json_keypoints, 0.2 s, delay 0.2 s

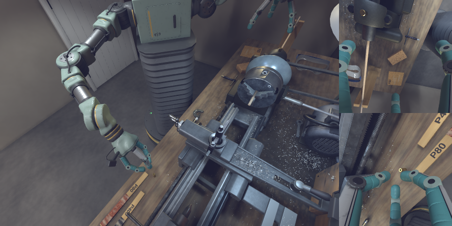R 721 -167 935, 47 49 -73, -51 -53 -68, 22, tips 0 -19 147, 16 9 146, -16 9 146. L 325 409 1190, 0 0 -100, 0 -100 0, 142, tips 0 82 147, 71 -41 147, -71 -41 147. Camera 960 -76 1508, -63 4 -78, 15 99 -7
{"right": {"points": [665.1, -226.3, 1022.9, 731.6, -156.0, 948.8, 710.6, -178.1, 920.7], "thumb": [0.0, -18.9, 146.6], "index": [16.2, 9.3, 146.4], "middle": [-16.2, 9.4, 146.4]}, "left": {"points": [325.7, 408.9, 1310.3, 325.6, 327.6, 1190.5, 325.4, 489.7, 1190.1], "thumb": [0.0, 82.0, 146.6], "index": [71.1, -41.0, 146.5], "middle": [-71.1, -41.0, 146.5]}}

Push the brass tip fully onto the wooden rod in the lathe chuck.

{"right": {"points": [663.9, -234.4, 966.6, 743.0, -150.9, 926.3, 729.0, -165.9, 889.8], "thumb": [0.0, -19.0, 146.6], "index": [16.4, 9.6, 146.5], "middle": [-16.4, 9.6, 146.5]}, "left": {"points": [325.7, 408.7, 1310.3, 325.6, 327.6, 1190.4, 325.5, 489.7, 1190.2]}}
